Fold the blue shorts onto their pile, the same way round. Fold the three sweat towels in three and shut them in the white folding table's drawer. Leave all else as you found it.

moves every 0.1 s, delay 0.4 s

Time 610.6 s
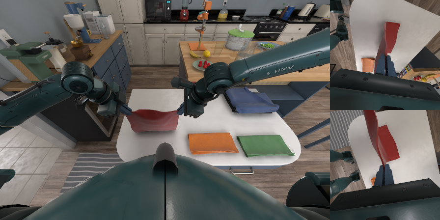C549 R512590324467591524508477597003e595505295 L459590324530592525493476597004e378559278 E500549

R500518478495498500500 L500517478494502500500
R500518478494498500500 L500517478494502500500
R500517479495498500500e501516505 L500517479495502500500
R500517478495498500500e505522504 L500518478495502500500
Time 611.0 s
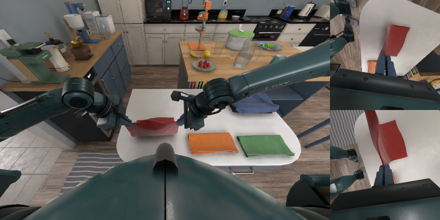C549 R512597315466592520506481598003e596511297 L459597315530593520495480598004e376561273 E500549

R500517478495498500500 L500517479495502500500
R500516481495499500500 L500515481495501500500
R500513484496499500500 L500513483495501500500
R500510488497499500500 L500510488496501500500
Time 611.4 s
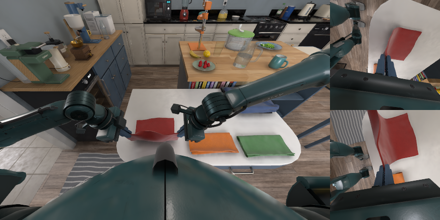C549 R512605306466593512503488599003e596516299 L459605305531594512497488599004e374562269 E500549

R500506492498499500500 L500506492
R500503495 L500503496
R500501498
hold
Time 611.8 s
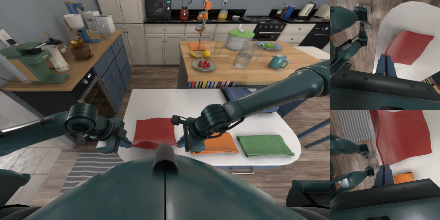C549 R512612297465594505501495600003e596524301 L459612296531595505499495600004e373564266 E500549

hold
hold
R500504501498500500500 L499504500498501500500
R499509501497499500500 L498509501497501500500
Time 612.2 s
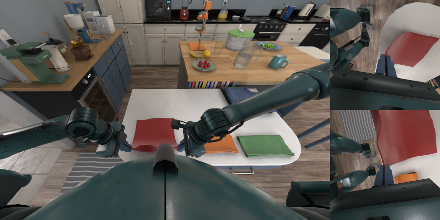C549 R512613295465594503500496600003e596525301 L459613295531595504500496600004e373564265 E500549

R498514501496498500500e497511504 L497514501496501500500
R497517501495498500500e500520503 L497517501495502500500
R498518503494498500500 L497518503494502500500
R498518506493497500500 L497518506493502500500
R498516509491497500500 L497516510491503500500
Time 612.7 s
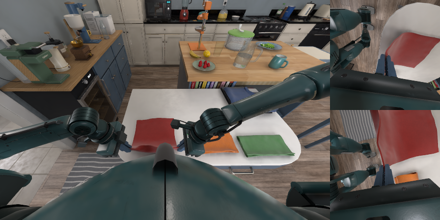C549 R512615296466594501500499600003e595526301 L459614295531595502500498600004e373565265 E500549

R498514512490496500500 L497514513489503500500
R499512515489496500500 L498511515489503500500
R499511516489496500500 L498510516489504500500
R498511516489496500500 L498511516489504500500
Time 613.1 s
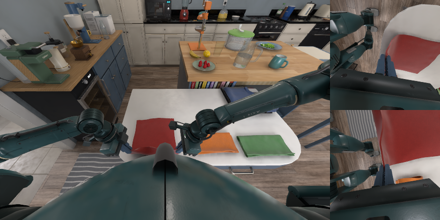C549 R510622297466594492497507600003e594533303 L458622296531595493503506600004e374567266 E500549

R499511515489496500500 L499511516489504500500
R499512515490496500500 L499512516490503500500
R499512515490496500500 L499513516490503500500
R499513515490496500500 L499513515490503500500
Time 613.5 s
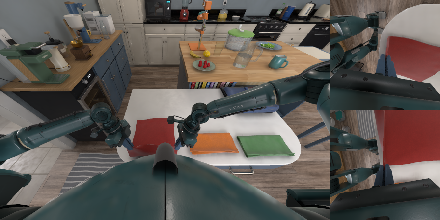C549 R510628303467591476491522597003e591538305 L457627302530592476508522597004e379571272 E500549

R500513515490496500500 L500513515490504500500
R500514514490496500500 L500514515490504500500
R500514514491497500500 L500514515491503500500
R499516513493498500500 L500515514493502500500
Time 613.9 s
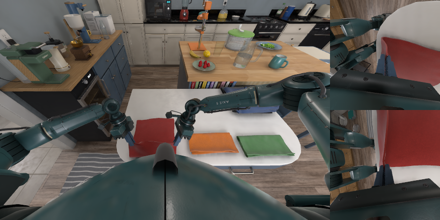C549 R509633310469586459485539591003e584549307 L456633310529587459513539591004e389575281 E500549

R499516513494498500500 L500515513494502501500
R500515511495498500500 L500514511495502501500
R500512509496498500500 L500513509496502500500
R500509506497499500500 L500510507497501500500
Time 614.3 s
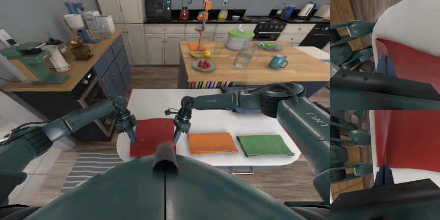C549 R509638316471580447481550585003e578555308 L456638315527580447518550585004e396578286 E500549

R500506504 L500506504
R500503502499500500500 L500503502499500500500
hold
R500501500
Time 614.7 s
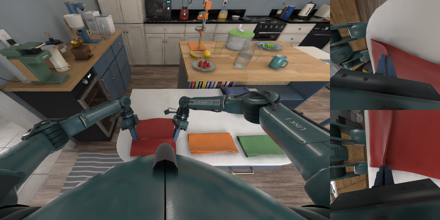C549 R509645321473575439478557579003e567564308 L456645320525576440520557580004e407580292 E500549

hold
hold
R500500501 L500500502
R500500503500500500511 L500500503500500500510
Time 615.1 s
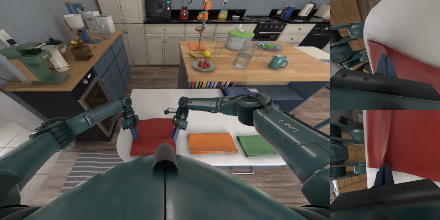C549 R509646322473574438478558579003e566565308 L456646321525575439520558579004e408580292 E500549

R500499502 L500499501
R501499499500500500511 L499498499500501500510
R501498497 L499498497
R501498497500500500507 L499498497500500500507e496497500
R501498497 L500498497e496497500
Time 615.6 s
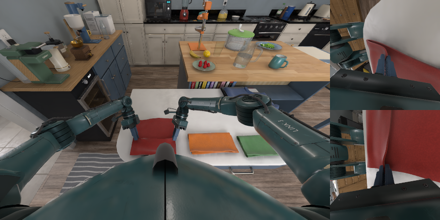C549 R509646322473574438478558579012e565565308 L456646322525575439520558579013e408580293 E500549

R501499498 L499498498
hold
hold
R500499500
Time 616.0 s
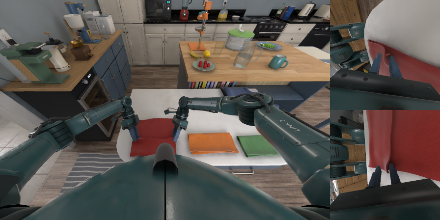C549 R509645321473574438478558579026e566564308 L456645321525575439520558579026e407580292 E500549

hold
hold
hold
R502495504 L499494504
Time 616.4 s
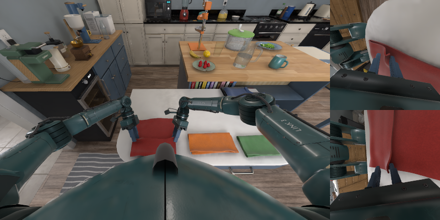C549 R510645321473574438478558579026e567564308 L455645320525575439520558579026e406579292 E500549

R504489509 L497489509
R506484515 L495483514
R505482517501500499518 L495482517500500500518
R502484520504501497500 L497484520504499502500
R499489523508502495500 L500489521508498504500
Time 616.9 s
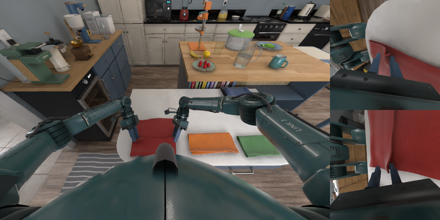C549 R510644321473574438478558579026e568563308 L455644320525575439520558579026e406579292 E500549

R496494524510503494500 L502493521511497505500
R495497523511503494500 L503497521511497505500
R494498522511503494500e490486505 L504498521512497505500
R494498522511503494500 L504498520512497505500
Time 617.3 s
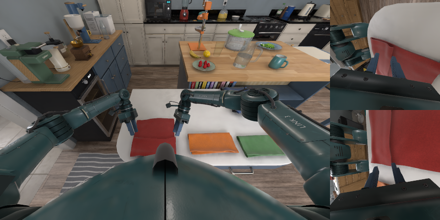C549 R512637328474576440480556580041e567559310 L454638327525576440519557580038e407575296 E500549

R495499522512503493500 L503500520512497506500
R496502522512502493500 L503502520511497506500
R497506522511502493500 L502506519511498507500
R497510521511502493500 L501510518511498507500
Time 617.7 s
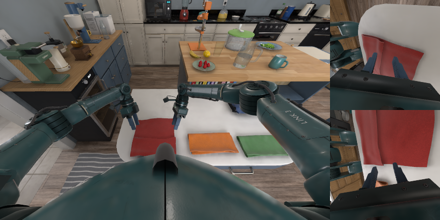C549 R510636339479587455489543589044e562553312 L455635337520588456511542590044e407572297 E500549

R498512520511501493500 L500512517511498507500
R499512519511501493500 L500512517510498507500
R500511517510501493500 L500510516509499507500
R500509515509501494500 L500509513508499506500e505498504
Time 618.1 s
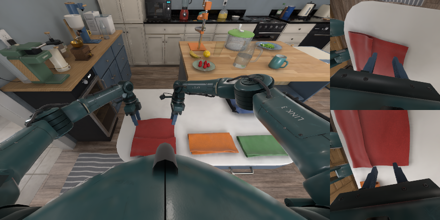C549 R508637348487595471495528596044e557551313 L456637346512595472505528596044e409571299 E500549

R500507511506500496500 L500507510507499504500
R499504508504500498500 L500504506504499502500
R500502504503500499500 L500502503502500501500
hold
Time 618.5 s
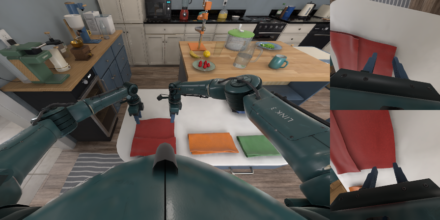C549 R507641355496599484498516599044e552552313 L456641352504599484501516599044e412571300 E500549

R500500500
hold
hold
hold
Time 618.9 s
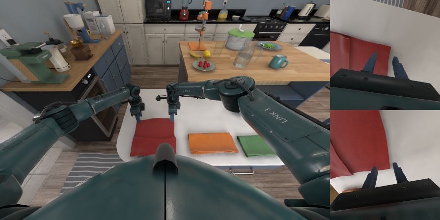C549 R507643359500600491499509600044e549552313 L456643355500600491499509600044e412570301 E500549

R501503500 L500503499
R501506499 L500507499
R501510499 L499511498
R502512499 L499513498
R503513499 L500513498
R502511499 L500512499
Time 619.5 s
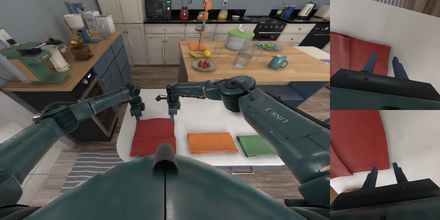C549 R507643359500600492499508600044e549552313 L456643355500600491500509600044e412571301 E500549

R501508500 L499509499
R501506500 L499506499
hold
R501505500499500500495 L499504499500499500494
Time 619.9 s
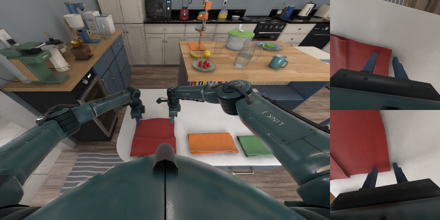C549 R508648358500600492499508600044e548556312 L455648354500600491500509600044e413573300 E500549

R501505499
R501505498499500500490 L499504498499500500489
R501505496 L499503496
R500505495499500500490 L500503496499500500490
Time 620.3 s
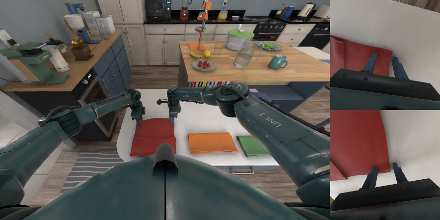C549 R508649359500600492499508600043e548557312 L455650354500600492500508600044e414574300 E500549

R501505495498500500490 L500503497499500500490
R501504496499500500493 L500503499499500500493
R500504497 L500503499
R500505498500500500495 L499503499500500500494
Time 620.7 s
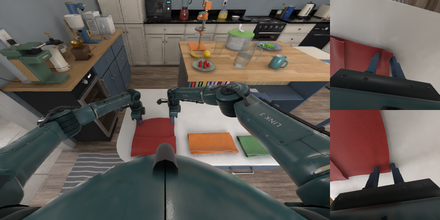C549 R508649359499600493499507600033e548557312 L455650354500600492499508600032e413574299 E500549

R500504497
R501505498500500500493 L499504499500500500494
R501505498500500499494 L499504498500500500494
R501505498 L499504498
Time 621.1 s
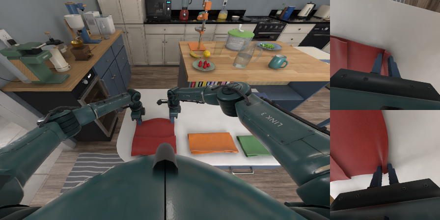C549 R508650358499600492499508600017e549557312 L455650353500600491499509600017e413574299 E500549

hold
hold
R500505499499500500500
hold
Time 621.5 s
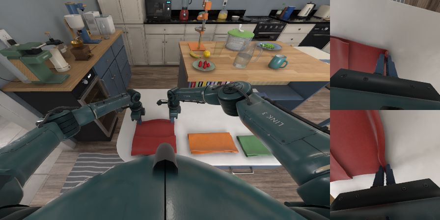C549 R508649357500600492499508600007e549556312 L455650352501600491499509600007e412574299 E500549

hold
hold
hold
hold
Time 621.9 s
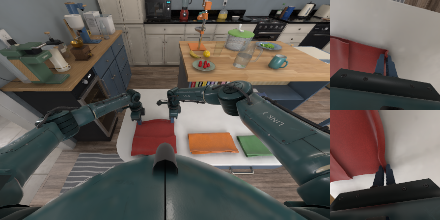C549 R508649357500600492499508600007e549556312 L455650352501600491500509600007e412574299 E500549

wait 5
R500500498501500500500 L500500498501500501500
R500495497503500500500 L500495496502500501500
R501489497504500500500 L500488496504500500500
R501482496505500500490 L499482496505500500500
R500479494506500500500 L500479495506500500500
R500478493506500500500e518477502 L500479493506500500490
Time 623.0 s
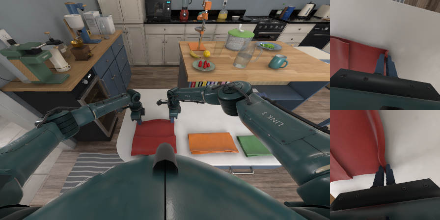C549 R508649357500600492499508600007e550555312 L455650352500600492500508600007e412574299 E500549

R500479490507500500500 L500481491506500500500
R500481488507500500500 L500482488506500500500
R500483486506500500500e514481499 L500483486506500500500e483492492
R501483484506500500500e517486498 L500484484506500500500e483492492
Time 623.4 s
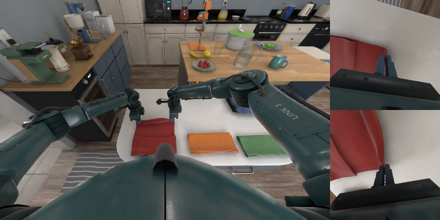C549 R509642354500600500499500600004e558544314 L456642349500600500500500600006e403571296 E500549

R500485483507500500500e513486498 L500486484506500500500
R500488481507500500500 L500489482507500500500
R500490480506500500500 L500491481507500500500
R500492479506500500500e508491498 L500493479506500500500
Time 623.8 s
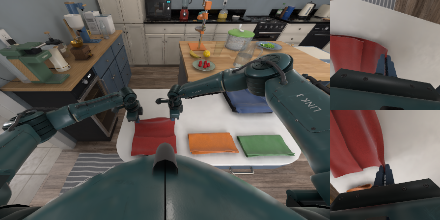C549 R509635350500600509499491600004e563538314 L456635345500600508500492600004e398569293 E500549

R500494479507500500500e511500498 L500493479506500500500
R500495479507500500500 L500495479507500500500
R500498478507500500500 L500497479507500500500
R500500479507500500500 L500500479507500500500
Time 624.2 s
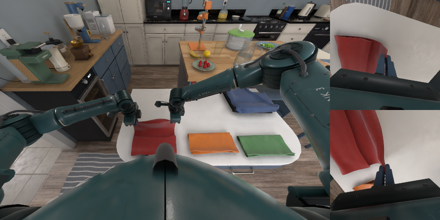C549 R509628341499598519499481598004e568530313 L456629337500598519499481598004e390567288 E500549

R501503478507500499500 L500503479507500500500
R500505477507500499500 L500505478507500501500
R500506478507500500500 L499506480507499501500
R500508480507500500500 L499508481506500500500
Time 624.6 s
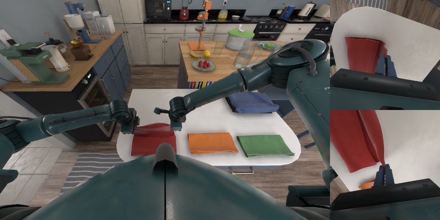C549 R509627331499596529499471596004e570531312 L456628328500596528499472596004e386568283 E500549

R500511481507501500500 L500510481507500500500
R500513482507501500500 L500512482507500500500
R500515483507500500500e488517502 L500514484508500500500
R500517484507500500500 L500516486508500500500
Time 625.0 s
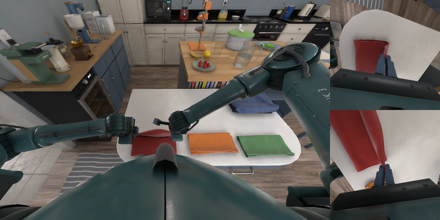C549 R509629322499592538499462592004e568534313 L456630319499593538499462593004e383571278 E500549

R500519487508500500500 L500518487508500500500
R500519490508500500500 L500518490507500500500
R500517494507500500500 L500517494507500500500
R500516496506500500500 L500516496506500500500
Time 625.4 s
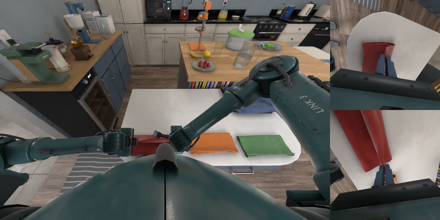C549 R509634316499589546500454589004e565540313 L456634312500589546499454589004e383574274 E500549

R500512497504500500500 L500512497504500500500
R500508498503500500500 L500508498503500500500
hold
R500502499
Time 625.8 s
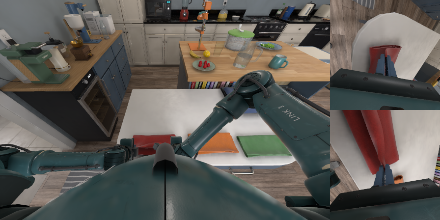C549 R509641311499583555500445583004e560550313 L456641308500584555499445584004e383579269 E500549

hold
hold
R500500501500500500510 L500499501500500500510
R500499503500500500514 L500499502500500500514
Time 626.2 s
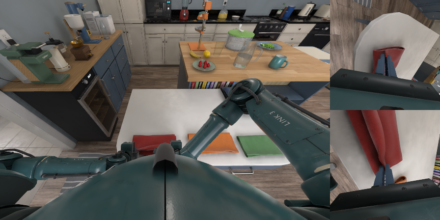C549 R509645310499581559499441581004e558554312 L456645307500581559499441581004e384581268 E500549

R500498504 L500498503
R500498503500500500510 L500498503500500500507
R500498502 L500498503
R500498502500500500507 L500498503500500500507
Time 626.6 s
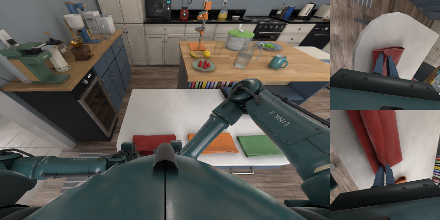C549 R509645310499581559499441581011e558554312 L456645307500581558499442581015e384581268 E500549

R500498503 L499498503
R500498503 L499498502
L500499501
hold
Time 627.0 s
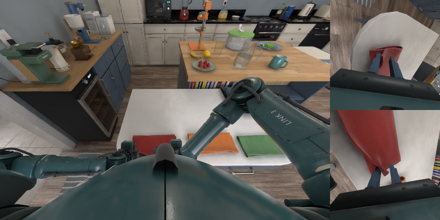C549 R509644311499581559499441581029e558553312 L456644308500581558499442581029e384580268 E500549

hold
hold
R501500495498500500500 L500499495498500500500e500498503
R501499489495500500500 L500498489496500500500e499497503
R500497483493500500500 L500497483493500500500
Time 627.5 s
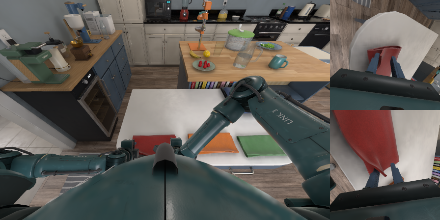C549 R509643312499581559499441581032e559553312 L456643309500581558499442581032e383580268 E500549

R500496479491500500500e502494501 L500497478491500500500
R500494477489500500500e503492501 L499494477489500500500
R501491478488500500500e506489501 L499492478488500500500
R502486483488500500500 L499487484488500500500
R503482488488500500500 L499482489488500500500
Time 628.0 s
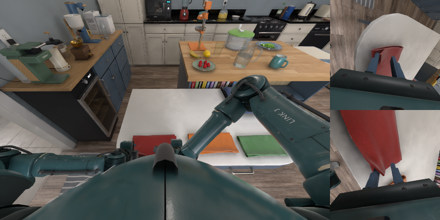C549 R509642307499585553499447585032e560551313 L456642304500585552499448585032e383578269 E500549

R504478492488500500500 L498478492488500500500
R505476494488500500500 L498476495488500500500
R505475497491499500500 L497475497491500500500
R506476498495499500500 L497475499495500500500
